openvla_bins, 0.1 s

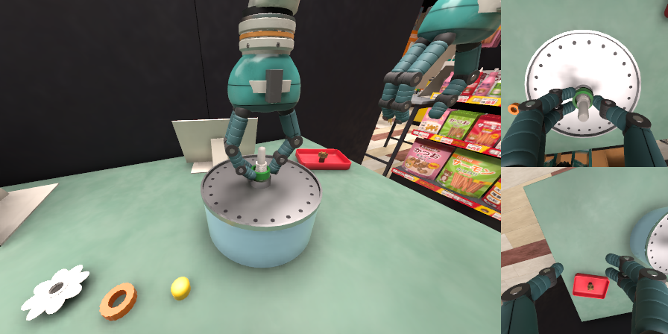R 268 -91 267, 0 86 50, -98 9 -16, 62, tips 0 -40 146, 12 39 147, -12 39 147. L 18 -1 264, 1 86 50, 98 -10 16, 22, tips 0 19 145, 12 -20 146, -12 -20 146. Base. Head -11 30. Camera 250, 0 -87 -50

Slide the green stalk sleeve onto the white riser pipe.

128 128 128 128 128 128 127 128 128 128 128 128 128 128 128 128 128 128 128 128 128 128 15 128 128 128 128 128 128 128 128 128 128 128 128 128 128
